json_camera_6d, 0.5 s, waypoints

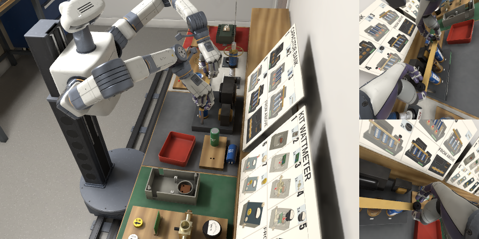R 88 -62 1267, 7 71 70, 82 36 -44, 30, tips 15 24 124, 23 69 125, 6 70 126, -10 40 66, -21 39 60. L 125 -202 1406, 7 71 70, -51 -57 64, 30, tips 15 -24 124, 24 -69 125, 6 -69 125, -10 -40 66, -22 -39 60. Base. Camera 986, -7 -72 -69
{"right": {"position": [0.088, -0.062, 1.267], "rotation": [0.565, -0.603, 0.563, 0.822, 0.356, -0.444], "gripper": 0.030, "thumb": [0.015, 0.024, 0.124], "index": [0.023, 0.069, 0.125], "middle": [0.006, 0.070, 0.126], "ring": [-0.010, 0.040, 0.066], "little": [-0.021, 0.039, 0.060]}, "left": {"position": [0.125, -0.202, 1.406], "rotation": [-0.856, 0.401, -0.326, -0.512, -0.575, 0.638], "gripper": 0.030, "thumb": [0.015, -0.024, 0.124], "index": [0.024, -0.069, 0.125], "middle": [0.006, -0.069, 0.125], "ring": [-0.010, -0.040, 0.066], "little": [-0.022, -0.039, 0.060]}, "base": [0.000, 0.000, 0.000]}

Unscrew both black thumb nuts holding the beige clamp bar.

{"right": {"position": [0.088, -0.062, 1.268], "rotation": [0.986, -0.151, 0.066, 0.152, 0.679, -0.719], "gripper": 0.030, "thumb": [0.015, 0.024, 0.124], "index": [0.023, 0.069, 0.125], "middle": [0.006, 0.070, 0.126], "ring": [-0.010, 0.040, 0.065], "little": [-0.022, 0.040, 0.059]}, "left": {"position": [0.127, -0.203, 1.408], "rotation": [-0.969, -0.123, 0.213, 0.237, -0.689, 0.685], "gripper": 0.030, "thumb": [0.014, -0.024, 0.124], "index": [0.024, -0.069, 0.125], "middle": [0.006, -0.069, 0.125], "ring": [-0.010, -0.040, 0.066], "little": [-0.021, -0.039, 0.060]}, "base": [0.000, 0.000, 0.000]}
